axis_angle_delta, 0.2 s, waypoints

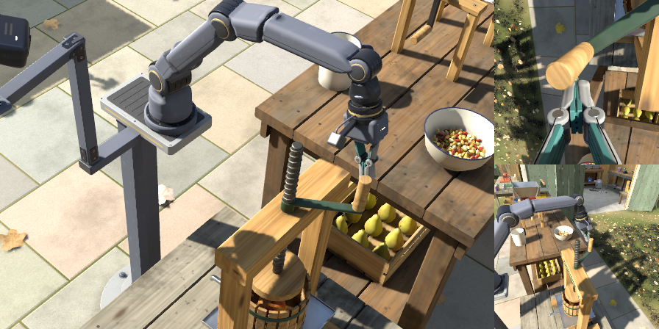R 665 -17 1207, 29 -8 -95, -96 -2 -29, 0. Camera 1045 -931 2193, -41 56 -72, 76 64 6

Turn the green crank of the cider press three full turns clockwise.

position: 3.0 -4.7 0.1; rotation: -0.18 -0.98 -0.06 0.6; gripper: 0.1
